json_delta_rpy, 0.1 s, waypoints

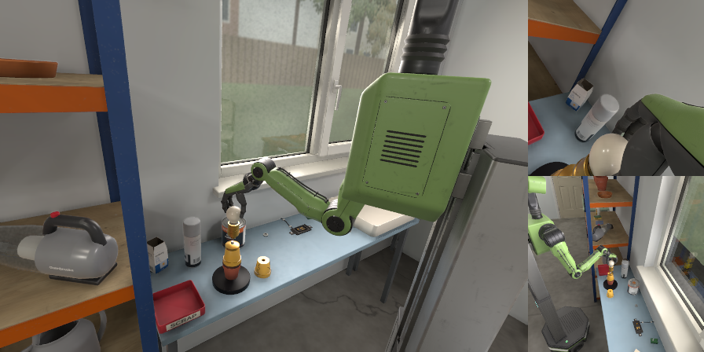R 532 -174 320, 1 -1 -100, 100 -5 1, 51, tips 15 13 124, 21 79 125, 3 79 125, -13 73 122. Base. Camera 55 555 812, 42 -83 -36, -88 -47 7

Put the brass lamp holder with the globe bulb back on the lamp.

{"arm": {"position": {"x": -0.5, "y": 5.2, "z": -7.0}, "rotation": {"roll": 0.4, "pitch": 0.3, "yaw": 0.6}, "grip": 0.38, "thumb": {"thumb_x": 0.9, "thumb_y": 15.7, "thumb_z": -2.1}, "index": {"index_x": -0.5, "index_y": -10.3, "index_z": -1.1}, "middle": {"middle_x": 0.3, "middle_y": -5.7, "middle_z": -1.1}, "ring": {"ring_x": 0.0, "ring_y": 0.5, "ring_z": 0.0}}}
